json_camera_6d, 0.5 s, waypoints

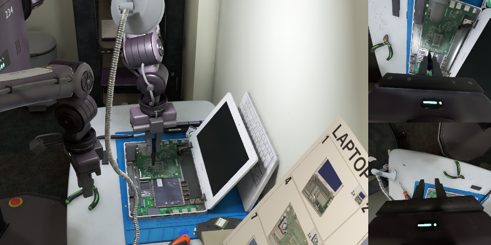R -224 146 1084, -4 81 59, -47 -54 70, 26. L -81 65 1260, -4 81 59, 96 -14 25, 11. Base. Camera 916, 4 -81 -59
{"right": {"position": [-0.224, 0.146, 1.084], "rotation": [-0.881, 0.252, -0.400, -0.471, -0.536, 0.701], "gripper": 0.026}, "left": {"position": [-0.081, 0.065, 1.260], "rotation": [-0.284, -0.570, 0.771, 0.958, -0.139, 0.250], "gripper": 0.011}, "base": [0.000, 0.000, 0.000]}

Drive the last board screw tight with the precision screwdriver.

{"right": {"position": [-0.224, 0.146, 1.084], "rotation": [-0.881, 0.251, -0.400, -0.471, -0.536, 0.701], "gripper": 0.026}, "left": {"position": [-0.081, 0.067, 1.263], "rotation": [0.757, -0.361, 0.544, 0.652, 0.463, -0.600], "gripper": 0.000}, "base": [0.000, 0.000, 0.000]}
